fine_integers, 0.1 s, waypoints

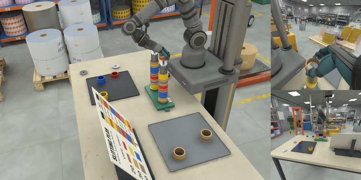R 297 108 1091, -59 -18 -79, -29 96 0, 42, tips 13 8 104, 18 63 105, 3 64 105. Base. Camera 763 1042 1646, -25 -77 -59, -94 35 -5
29654,10788,109129,3643,-24544,1214,4245,1318,841,10437,1816,6276,10541,311,6416,10526,0,0,0

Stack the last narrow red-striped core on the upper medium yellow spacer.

29804,10814,106244,3652,-24541,1218,2836,1377,2991,10155,1616,4776,10241,343,5651,10400,-25,-25,-2
